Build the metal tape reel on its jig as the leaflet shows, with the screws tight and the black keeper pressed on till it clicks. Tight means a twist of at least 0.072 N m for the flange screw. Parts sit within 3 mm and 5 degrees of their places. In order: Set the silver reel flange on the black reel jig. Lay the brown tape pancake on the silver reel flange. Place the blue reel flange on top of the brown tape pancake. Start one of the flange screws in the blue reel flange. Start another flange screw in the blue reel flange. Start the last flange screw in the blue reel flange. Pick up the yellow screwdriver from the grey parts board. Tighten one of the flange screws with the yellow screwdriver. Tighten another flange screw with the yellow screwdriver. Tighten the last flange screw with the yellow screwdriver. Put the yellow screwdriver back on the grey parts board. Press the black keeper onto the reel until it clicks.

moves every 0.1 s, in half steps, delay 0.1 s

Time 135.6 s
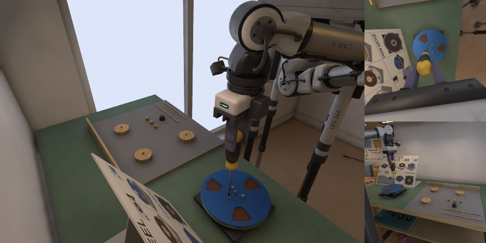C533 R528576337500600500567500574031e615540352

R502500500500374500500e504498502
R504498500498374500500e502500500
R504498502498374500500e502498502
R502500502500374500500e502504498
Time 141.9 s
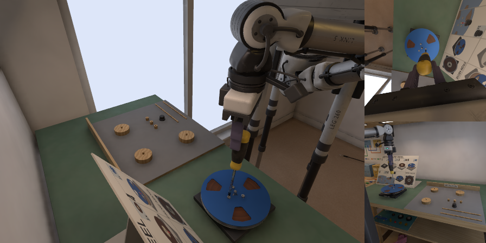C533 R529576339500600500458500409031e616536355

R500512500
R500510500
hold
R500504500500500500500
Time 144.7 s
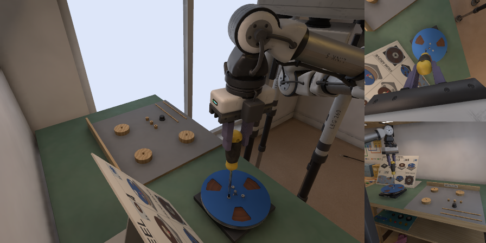C533 R528578338500600500596500527031e612549348

R500504500500560502500
R500504500500546500500
R498504500500526500500
hold
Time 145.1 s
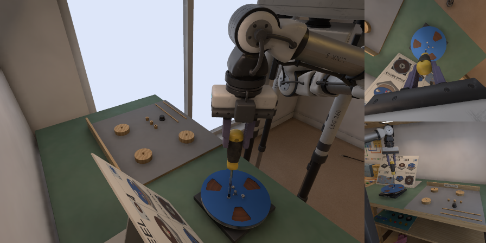C533 R528578339500600501599500490031e613548348

hold
hold
R500504500500490502500
R500500498500476502500
R498490498500466500500
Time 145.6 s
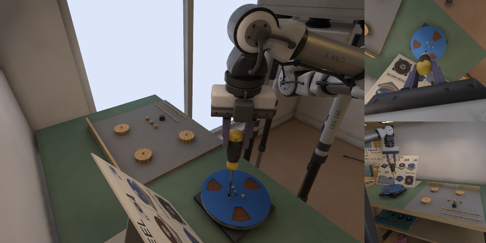C533 R528578339500600500600500492031e613548348

R498476500500458500500
R500466502498430500500
R502462500498400500500
R502462500500384500500e506442530
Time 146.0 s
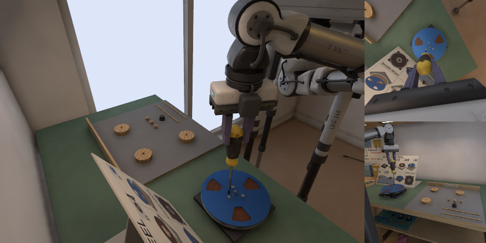C533 R528574339500600500597500524031e612544350

R504466500500380500500e504458524
R508474500498378500500e506474516
R510482500498378500500e506494504
R510488500500380500500e508494504
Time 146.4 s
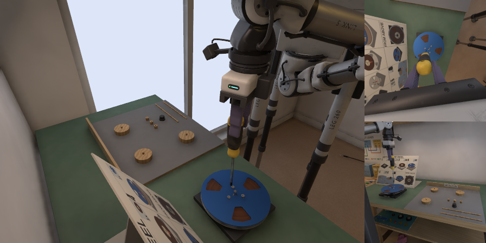C533 R529567339500600500547500588031e613536355

R510494502500380500500e506500500
R510496500500378500500e508506498
R512496500498378500500e510500502
R514498500500380500500e512502500
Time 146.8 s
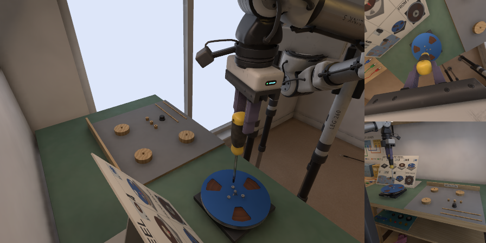C533 R531565339499600500454500589031e616535355

R514498502500380500500e512498502
R512500502500378500500e512500502
R514500500500378498500e512500502
R514500500500378498500e512496504
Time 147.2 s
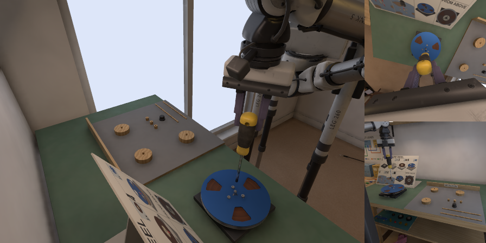C533 R533565339499600500406500533031e618535355

R514500500500378500500e512500502
R514500502498380500500e514496506
R514500500498384498500e512502502
R512504500500404498500e512496504
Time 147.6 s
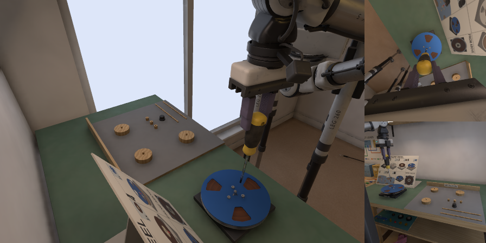C533 R536565339500600500413499450031e620535356

R508510500500430500500e512494506
R506508502500462500500
R502504502500486500500
hold
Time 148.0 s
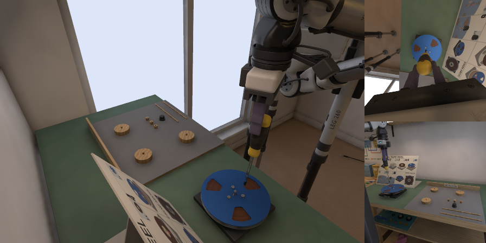C533 R538567339500600500450500413031e623534357

hold
R500498500500500500500
hold
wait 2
R500516500500510500500
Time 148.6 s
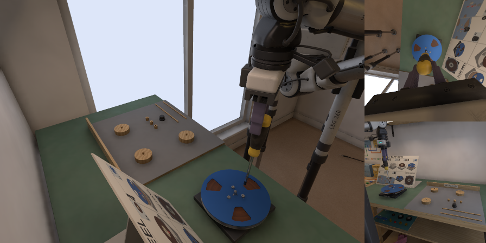C533 R538567339500600500451500413031e623534357

R500530500500520500500
R502538498502522502500
R502532498502520502500
R502524500
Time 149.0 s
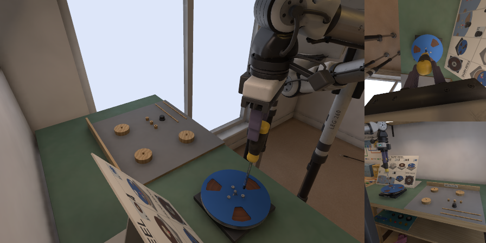C533 R538572339500600500442500419031e624537356

R500518500
R500514500
R500512500
R500508500
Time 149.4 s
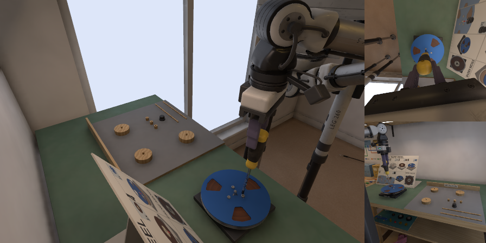C533 R538576339500600500438500422031e625540355

hold
hold
R500506498500550500500
R500504496500598500500
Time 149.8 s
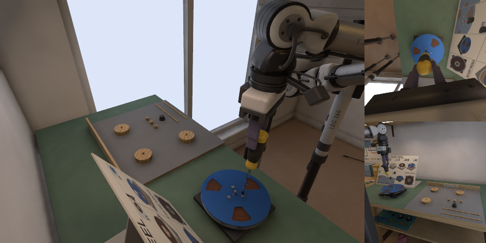C533 R538576339500600500436500423031e625540354

R500504496500622500500
R500504496500624500500
R500504496500624502500e496522490
R498504494502624502500e498510496
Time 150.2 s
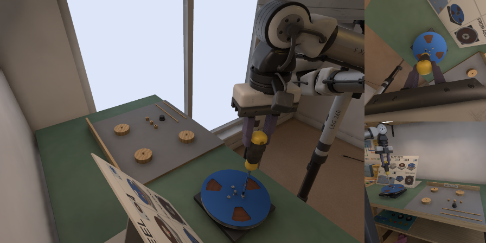C533 R539576338500600500400500497031e623547351

R498504496502624500500e500502500
R496504496500624500500e496506496
R496504498500624500500e498502498
R496504498500624500500e500496502
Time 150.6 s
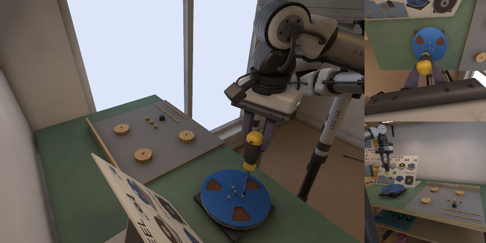C533 R538576338500600500433500574031e622548350

R496504498502624502500e500498502
R496504498502624502500e500500500
R496504500500624500500e498504498
R496504502500624500500e498498500
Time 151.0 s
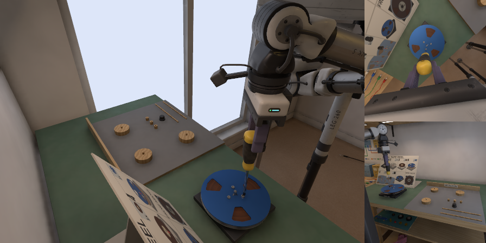C533 R537576337500600500514499599031e622547350

R496504502500624500500e498504498
R498504502502624500500e500504498
R498504502500624500500e500506498
R498504502500624502500e504500500
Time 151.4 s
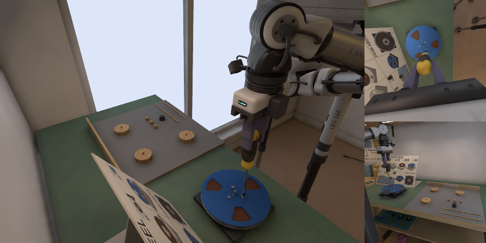C533 R537576338500600500585500553031e621548350

R500504502500624500500e502502500
R500504504500624500500e504498502
R502504504500624500500e502502500
R502504502500614500500e504506498
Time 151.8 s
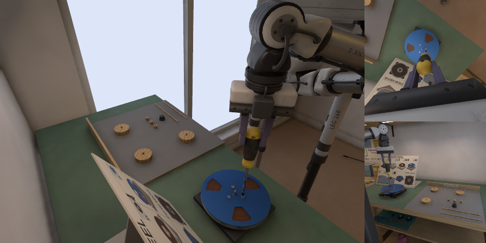C533 R537576339500600500595500469031e621548350

R500498500502562500500
R500492498500500500500e502482508
R498490498500438500500
R500492498500398500500
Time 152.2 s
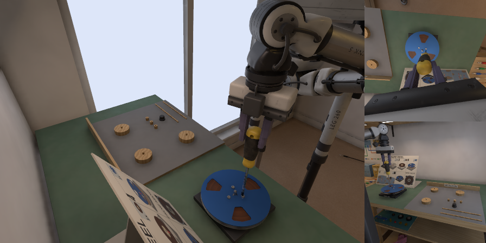C533 R537575339500600500587500451031e622545351

R498498496500378500500
R498500496498374500500e504470516
R500498496498374500500e506480512
R502500496500374500500e502498502
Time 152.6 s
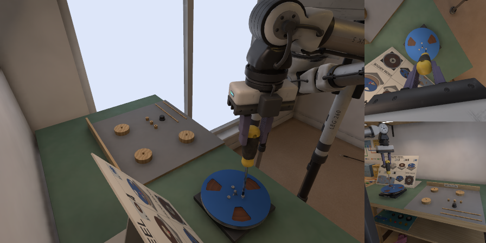C533 R536575338500600500597500525031e622539354

R502500496500374500500e502498502
R502500496500376500500e502504498
R504498498498376500500e502508496
R504500498500374500500e504502500
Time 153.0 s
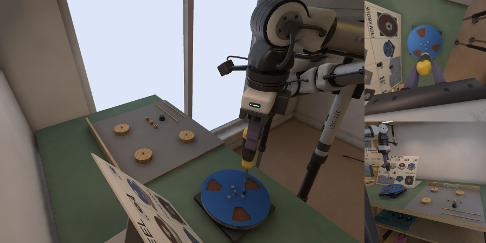C533 R537575337500600500542500591031e623538355

R504500498500374500500e504502500
R504498500500374500500e504496502
R504500502498374500500e502500500
R504500502498374498500e504500502
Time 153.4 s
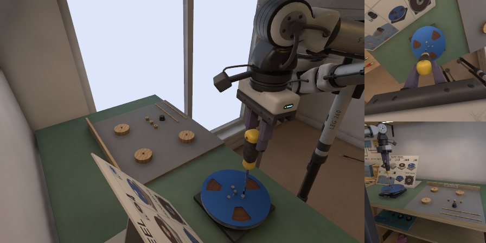C533 R538575337500600500455499589031e624539355

R504500504500374500500e504496504
R502498504500374500500e504498502
R502500504500374500500e504494504
R500500504500376500500e502500500
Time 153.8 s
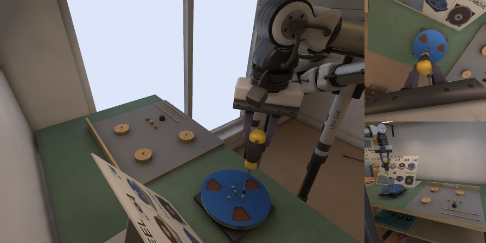C533 R538575338500600500401500510031e625538355

R500500504500374498500e500496502
R500500504500378498500e498506496
R498500502500400500500e500502498
R498500502500428500500
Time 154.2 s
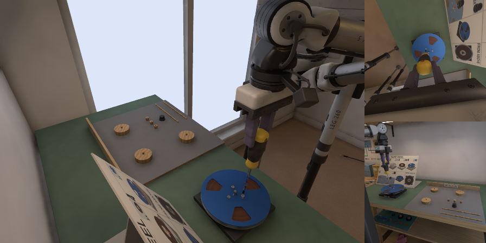C533 R539575339500600500421500439031e625538355

R500506502500462500500
R500512502500486500500
hold
hold
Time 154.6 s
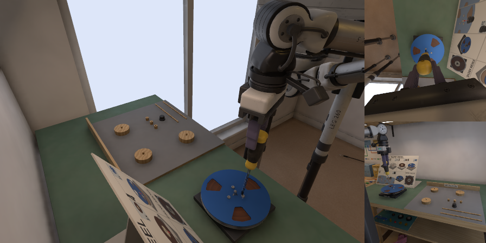C533 R538576339500600500438500422031e625537356

R500504498500550500500
R502504496500598500500
R502504496500622500500e490554472
R500504496500624500500
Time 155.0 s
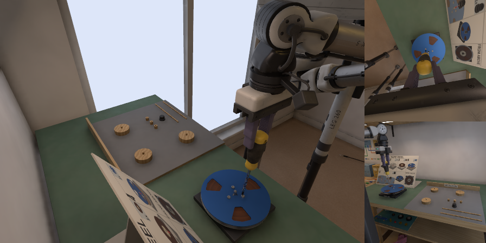C533 R539576339500600500411500455031e625541354

R500504496500624500500e492534484
R500504496502624500500e498518492
R498504496502626500500e498504498
R496504496500626500500e496502498
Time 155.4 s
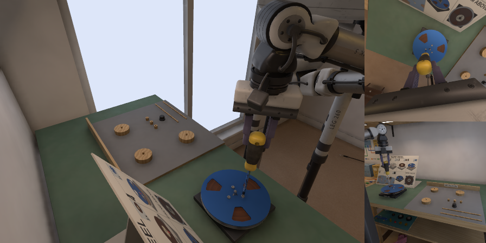C533 R539576338500600500408500539031e623548350

R496504498500624500500e496502498
R496504498500624500500e498504498
R496504498502626500500e500496502
R496504498502626500500e498500500
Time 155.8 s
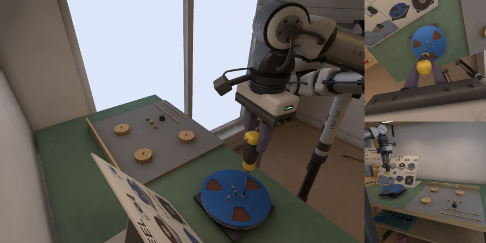C533 R538576338500600500481500598031e622547350

R496504500500624500500e500500500
R496504500500624500500e496508496
R496504500500624500500e500500500
R498504502500626500500e500504498
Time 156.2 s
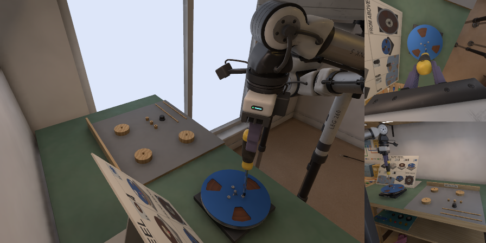C533 R537576338500600500554500584031e621548350

R498504502500626502500e504498502
R498504502500626500500e500504498
R498506502500624500500e502498502
R500506502500624500500e502506498
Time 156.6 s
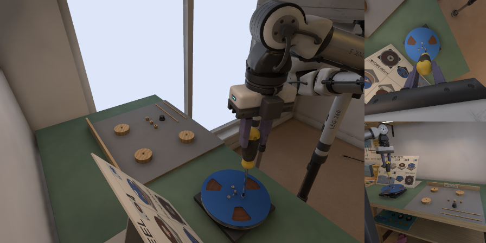C533 R537576338500600500599500512031e621548350

R502506502500624502500e508500502
R502504502500614500500e504502500
R500498500
R498492498500500500500
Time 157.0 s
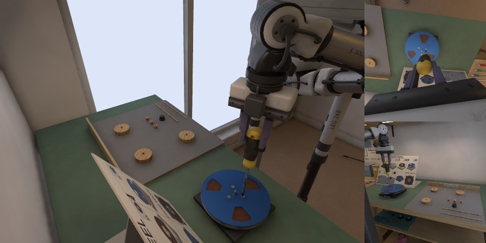C533 R537576339500600500578500437031e622547350

R498490498500438500500
R500494498500398500500
R500498496500380500500e506468516
R500500496500374500500
